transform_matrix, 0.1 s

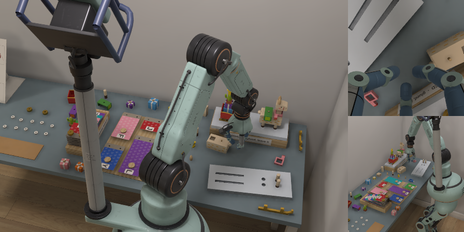R 356 -191 110, -1 0 -100, 95 32 -1, 22, tips 0 -19 146, 16 9 146, -16 10 147. Base. Camera -798 -230 1354, 69 18 -70, 24 -97 -1
matrix: -0.317 0.948 -0.012 0.356 0.948 0.317 -0.004 -0.191 0.000 -0.012 -1.000 0.110; gripper: 0.022; thumb: 0.000 -0.019 0.146; index: 0.016 0.009 0.146; middle: -0.016 0.010 0.147
base: 0.000 0.000 0.000

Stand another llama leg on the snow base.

matrix: -0.331 0.944 -0.011 0.389 0.944 0.331 0.003 -0.138 0.007 -0.010 -1.000 0.109; gripper: 0.021; thumb: 0.000 -0.018 0.146; middle: -0.016 0.009 0.147
